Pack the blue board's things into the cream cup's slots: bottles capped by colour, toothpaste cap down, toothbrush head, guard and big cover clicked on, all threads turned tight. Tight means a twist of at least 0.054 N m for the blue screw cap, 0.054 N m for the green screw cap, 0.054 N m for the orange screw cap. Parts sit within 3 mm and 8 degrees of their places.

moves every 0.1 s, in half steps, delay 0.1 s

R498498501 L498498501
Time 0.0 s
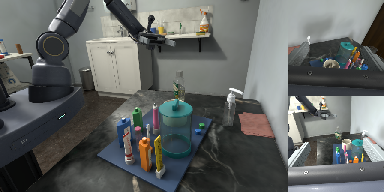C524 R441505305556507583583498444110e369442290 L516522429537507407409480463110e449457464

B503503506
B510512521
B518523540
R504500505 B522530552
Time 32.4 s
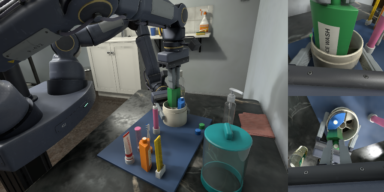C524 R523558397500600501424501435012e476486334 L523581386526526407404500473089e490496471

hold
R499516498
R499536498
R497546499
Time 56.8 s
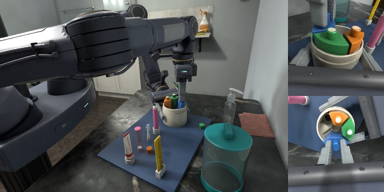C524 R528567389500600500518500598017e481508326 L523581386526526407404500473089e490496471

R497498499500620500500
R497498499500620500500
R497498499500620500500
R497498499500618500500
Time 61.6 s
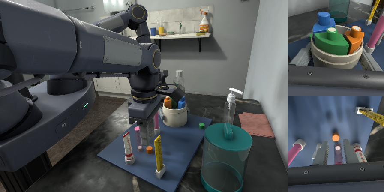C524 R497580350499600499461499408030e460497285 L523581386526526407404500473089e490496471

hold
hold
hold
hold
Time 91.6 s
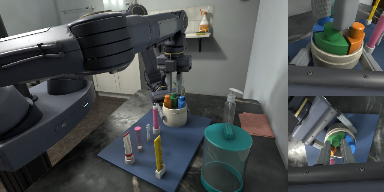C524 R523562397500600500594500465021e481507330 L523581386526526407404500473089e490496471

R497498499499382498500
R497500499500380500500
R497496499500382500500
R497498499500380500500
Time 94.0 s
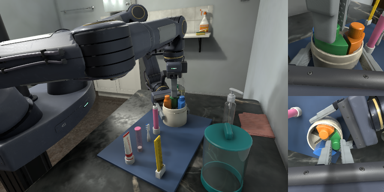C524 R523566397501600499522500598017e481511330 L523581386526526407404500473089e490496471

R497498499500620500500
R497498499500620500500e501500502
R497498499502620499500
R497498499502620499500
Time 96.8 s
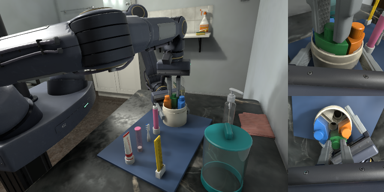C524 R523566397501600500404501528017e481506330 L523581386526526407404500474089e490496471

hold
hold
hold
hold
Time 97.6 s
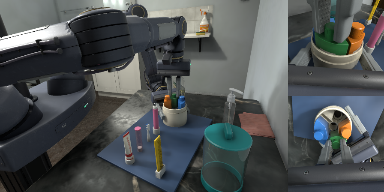C524 R523566397501600500404501528017e481506330 L523581386526526407404500474089e490496471

hold
hold
hold
hold
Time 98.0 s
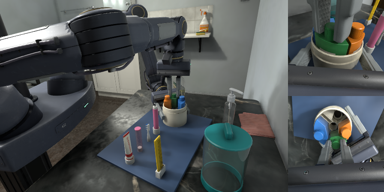C524 R523566397501600500404501528017e481506330 L523581386526526407404500474089e490496471

hold
R499498498500512500500
R499498498500522500500
R497498499500518500500
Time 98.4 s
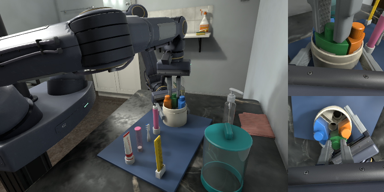C524 R523566397501600500406501533017e481506330 L523581386525526407404500474089e490496471

hold
R497498499
hold
R497498499500500500510
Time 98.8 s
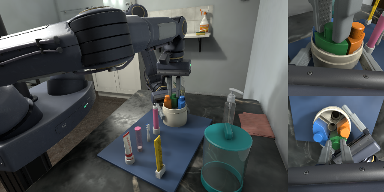C524 R523566396501600500408501538017e481506330 L523581386525526407404500474089e490496471

R497498499500500500504
hold
hold
hold
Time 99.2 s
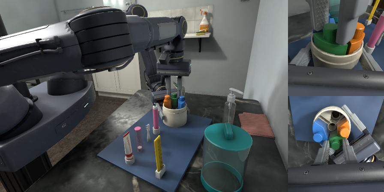C524 R523566396500600499408501538027e481506330 L523581386526526407404500473089e490496471

hold
R499496498
R499484498
R497474499500492500500
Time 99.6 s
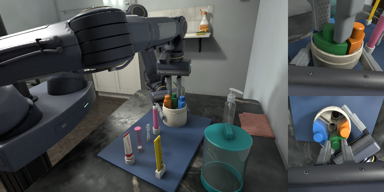C524 R523566396500600499408501538021e481506330 L523581386526526407404500473089e490496471

R497478499500454500500
R497490499500410500500
R497498499500388500500e502512499
R497500499500380500500
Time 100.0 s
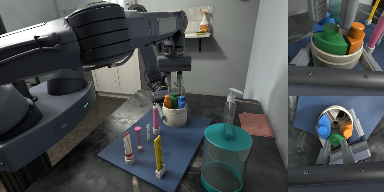C524 R523563396500600500400500497021e481504330 L523581386526526407404500473089e490496471

R497500499500382500500
R499498498500382500500
R499498498500380500500e503512501
R497498499500380500500
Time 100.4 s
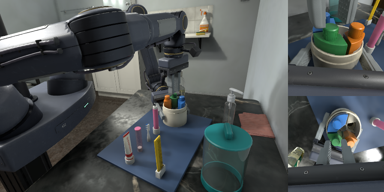C524 R523563396500600500436500423021e481506330 L523581386526526407404500473089e490496471

R497498499500382500500
R497500499499380498500
R499498498499380498500
R499500498500390500500e499510498
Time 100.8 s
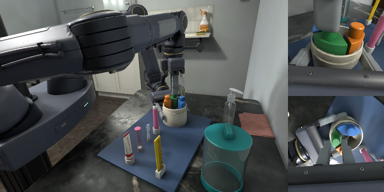C524 R523563397501600500516500401021e481507330 L523581386526526407404500473089e490496471

R497512499500430500500
R497524499500472500500
R497518499
hold
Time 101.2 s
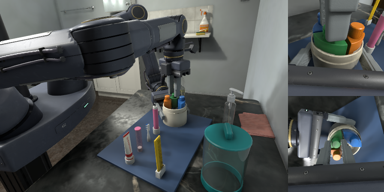C524 R523566396500600500555500417021e481509330 L523581386526526407404500473089e490496471

hold
hold
R499498498500500500488
hold
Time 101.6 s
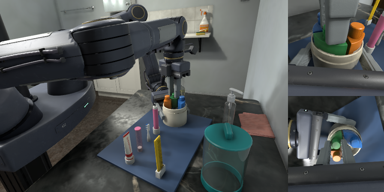C524 R523566396500600500555500417021e481510330 L523581386526526407404500473089e490496471

hold
hold
hold
hold
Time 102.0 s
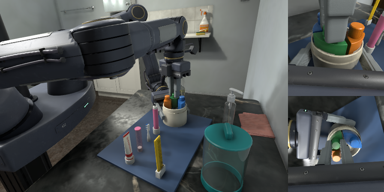C524 R523566396500600500555499417017e481510330 L523581386526526407404500473089e490496471

R497498499500526500500
R497498499502572499500
R497498499502606499500
R497498499500616500500e502504504
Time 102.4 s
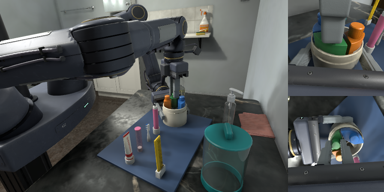C524 R523566397500600500526500403018e481509330 L523581386525526407403500474089e490496471

R499498498500618500500
R499498498502622499500
R499498498502622499500
R497498499500618500500
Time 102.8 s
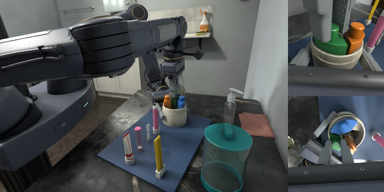C524 R523566396501600500445501417018e481509330 L523581386525526407403500474089e490496471

R497498499500618500500
R497498499500620500500e498498501
R497498499502594499500
R497498499502550499500
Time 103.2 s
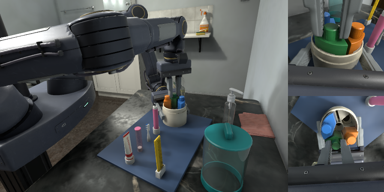C524 R523566396501600500401501485018e481507330 L523581386525526407403500474089e490496471

hold
hold
R499498498500500500510
R499498498500500500505
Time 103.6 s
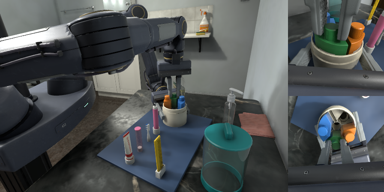C524 R523566396501600500400501497017e481507330 L523581386525526407403500474089e490496471

hold
hold
hold
hold
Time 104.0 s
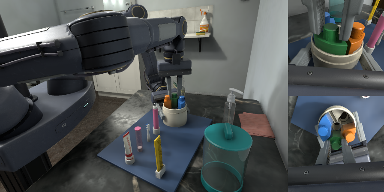C524 R523566396501600500400501497022e481507330 L523581386526526407404500473089e490496471

R497492499
R494460496500502500500
R488426488500504500500
R468424457500514500500e486460452
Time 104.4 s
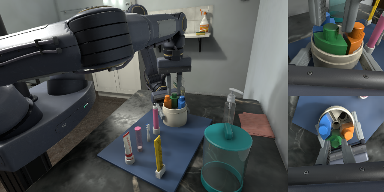C524 R522561396501600500400501498022e481506330 L523581386526526407404500473089e490496471

R443448424500524500500e479474411
R429474402500530500500
R422488396501532502500
R428496405499530503500
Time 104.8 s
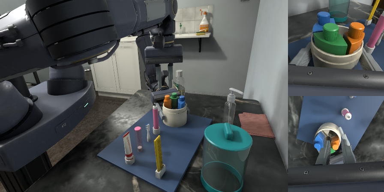C524 R511552380501600500401501515022e476499314 L523581386526526407404500473089e490496471

R439498420499526503500
R441498423501524502500e433420435
R439498420501526502500e404360454
R434496413498528501500e387352471
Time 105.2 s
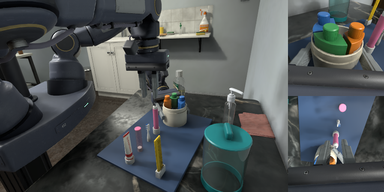C524 R499551363500600500406500533022e465490295 L523581386526526407404500473089e490496471

R432500409501530502500e387384477
R428508405501530502500e387412477
R442530423500524500500e422440492
R467558460500512500500e476470515
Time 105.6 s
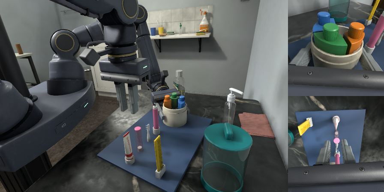C524 R485553344500600500415500553022e441464289 L523581386526526407404500473089e490496471

R487554484e507488521
R496526495
R499504498500502500500
hold
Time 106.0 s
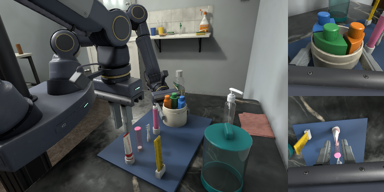C524 R482561341500600500417500555022e439460292 L523581386526526407404500473089e490496471

R498498501
R498510501e508500508
R499524503e516500517
R500536500e523500523
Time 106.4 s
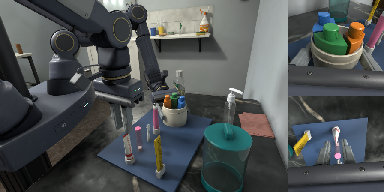C524 R482563341500600500417500556022e439460292 L523581386526526407404500473089e490496471

R500538500e524500525
R500526500e517500519
hold
hold
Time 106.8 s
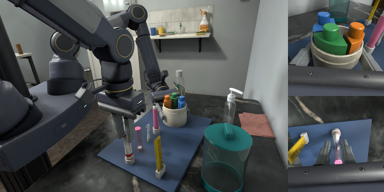C524 R483569341500600500417500556022e443460297 L523581386526526407404500473089e490496471

R497498499
hold
hold
hold
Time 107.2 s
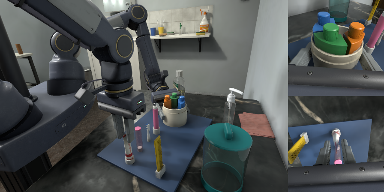C524 R483569341500600500417500556022e443459297 L523581386526526407404500473089e490496471

R498500501
hold
hold
R498500501500500500496
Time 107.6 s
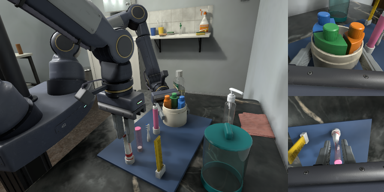C524 R483569341500600500417500556022e443459297 L523581386526526407404500473089e490496471

hold
hold
R498498501500500500496
hold
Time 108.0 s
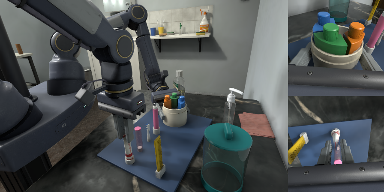C524 R483570341500600500417500556014e443460297 L523581386526526407404500473089e490496471

R500498500500500500496
hold
R497500499500500500497
hold
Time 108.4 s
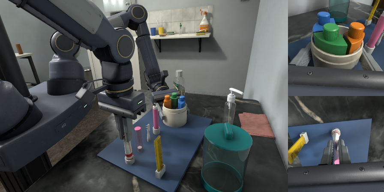C524 R483569341500600500417500556006e443460297 L523581386526526407404500473089e490496471

R497500499500500500497
hold
hold
R499498498500500500505
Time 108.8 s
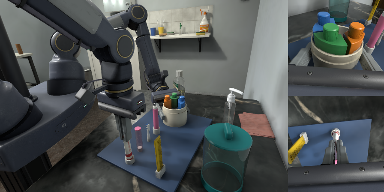C524 R483569341499600500417500556004e443460297 L523581386526526407404500473089e490496471

R500472500
R501438502
R503408507499496498500
R507400512500490500500
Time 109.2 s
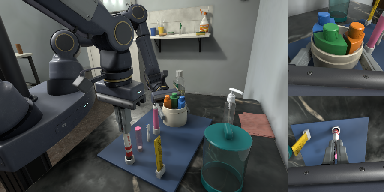C524 R483561341500600500417500556004e440457297 L523581386526526407404500473089e490496471

R518402527500482500500
R531412541500472500500
R544428555498460501500
R554444568500452500500
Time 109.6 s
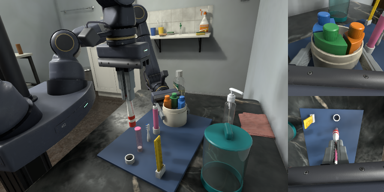C524 R488542348500600500409500542005e434452300 L523581386526526407404500473089e490496471

R559458577500448500500
R564466581500444500500
R564472581500444500500e580542548
R566474582502444499500e579546555
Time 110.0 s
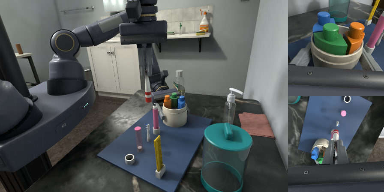C524 R501533364499600499400499505004e447457307 L523581386526526407404500473089e490496471

R564484581501444497500e571546563
R559500577501446497500
R547528563499456498500
R534556542500470500500
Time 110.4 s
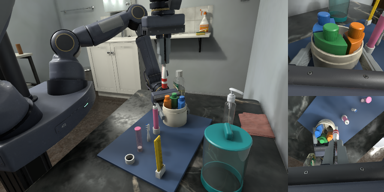C524 R514531381499600499406499466004e462466320 L523581386526526407404500473089e490496471

R518572522502484499500
R508574508502492499500
R500550500
R497520499
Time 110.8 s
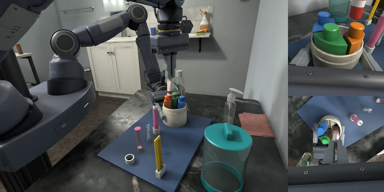C524 R518546385499600499411499455004e469475325 L523581386526526407404500473089e490496471

hold
R497498499
hold
R497504499502502499500
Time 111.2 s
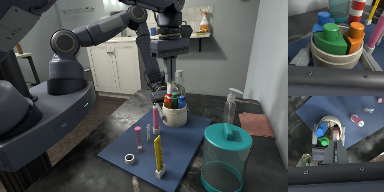C524 R518547385499600500410499456004e469475325 L523581386526526407404500473089e490496471

R497514497
R498526496502502499500
R498536496
R497538499
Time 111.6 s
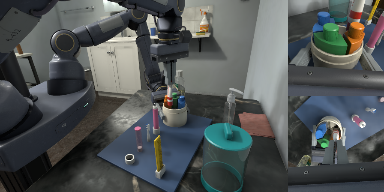C524 R518551385500600501410500457004e470476324 L523581386526526407404500473089e490496471

R497534499
R497530499
R497528499500500500500
R497526499
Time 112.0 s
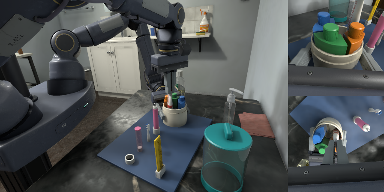C524 R517559385500600501410500457004e472479324 L523581386526526407404500473089e490496471

R499524498
R499518498
hold
hold
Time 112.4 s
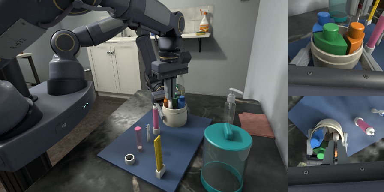C524 R518563385499600501410500457004e473482325 L523581386526526407404500473089e490496471

hold
hold
hold
hold
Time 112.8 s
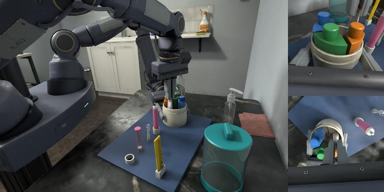C524 R518563385500600501410500457004e473482325 L523581386526526407404500473089e490496471

hold
R499518498
R497536499
R497530499
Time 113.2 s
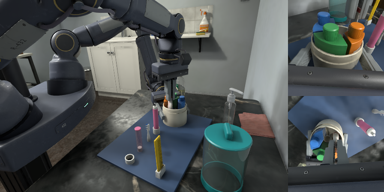C524 R518566385499600500410500457004e473482325 L523581386526526407404500473089e490496471

R497510499
hold
hold
R499500498500500500515
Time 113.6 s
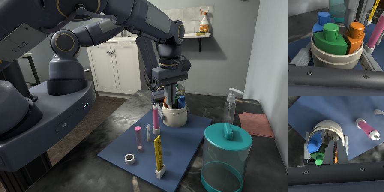C524 R518568385500600501410500457004e474484325 L523581386526526407404500473089e490496471

hold
hold
hold
R497498499
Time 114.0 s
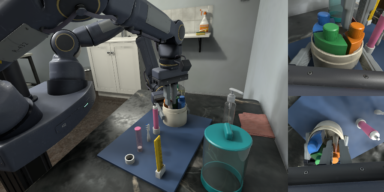C524 R518569385499600501410500457019e474484325 L523581386526526407404500473089e490496471

hold
R497476497500502500500
R497442493500504500500
R489426465500518500500
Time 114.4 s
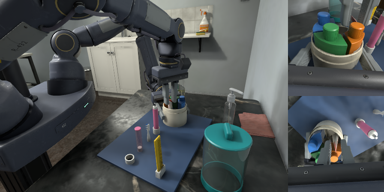C524 R517566385499600501409500458019e474483325 L523581386526526407404500473089e490496471

R479442422500540500500
R469466389500558500500e449454418
R466476375500566500500e439456415
R465478374500568500500e432456423
